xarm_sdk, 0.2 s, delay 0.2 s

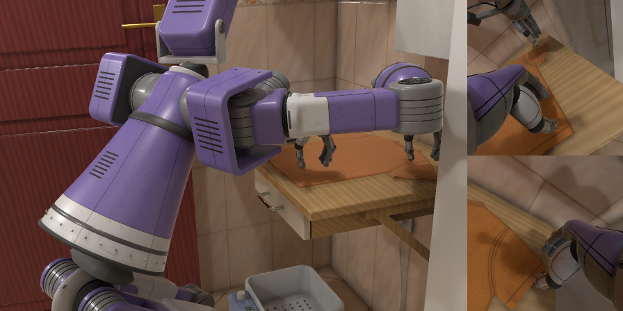R 600 -325 842, 1 0 -100, 78 -62 0, 45, tips 15 17 124, 21 77 125, 4 77 125, -12 77 122. L 387 -141 841, 0 1 -100, -85 53 0, 45, tips 15 -17 124, 21 -76 125, 4 -77 125, -12 -77 122. Base. Camera -544 -837 1268, 65 69 -33, 72 -69 -5
right.set_servo_cartesian([600.2, -324.8, 841.9, 179.7, -0.1, 51.6])
right.set_gripper_position(396)
right.move_thumb(15.2, 17.0, 124.1)
right.move_index(20.9, 77.0, 125.0)
right.move_middle(3.7, 76.5, 125.0)
right.move_ring(-12.3, 77.4, 121.6)
left.set_servo_cartesian([387.2, -140.9, 841.1, 179.9, 0.3, -121.9])
left.set_gripper_position(398)
left.move_thumb(15.2, -16.6, 124.5)
left.move_index(20.8, -76.2, 125.3)
left.move_middle(4.2, -76.8, 125.2)
left.move_ring(-12.3, -77.3, 121.6)
base.move(0.0, 0.0, 0.0)

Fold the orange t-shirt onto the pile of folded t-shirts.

right.set_servo_cartesian([567.7, -368.5, 841.5, 180.2, 0.1, 47.4])
right.move_thumb(15.3, 17.0, 124.1)
right.move_index(20.9, 77.1, 125.0)
right.move_middle(4.0, 76.8, 124.8)
right.move_ring(-12.3, 77.2, 121.6)
left.set_servo_cartesian([367.1, -171.1, 842.1, 180.0, -0.2, -125.6])
left.set_gripper_position(395)
left.move_thumb(15.4, -16.4, 124.5)
left.move_index(20.8, -76.3, 125.3)
left.move_middle(4.2, -76.1, 125.2)
left.move_ring(-12.3, -77.1, 121.6)
base.move(8.4, 4.8, 3.6)
